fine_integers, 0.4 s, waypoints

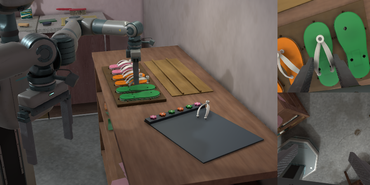R 474 -291 250, 0 0 -100, 0 -100 0, 128. L 191 631 73, 0 0 -100, 55 -84 0, 48. Base. Camera 1112 -924 753, -47 80 -38, 87 49 -3
47360,-29078,25034,-31413,3,35,12800,19063,63068,7287,-30101,-8982,-10,4764,0,0,0

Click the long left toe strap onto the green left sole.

47341,-29106,25011,-31421,2,39,12800,19059,62929,7080,-30081,-8980,-37,3773,2,-2,-1
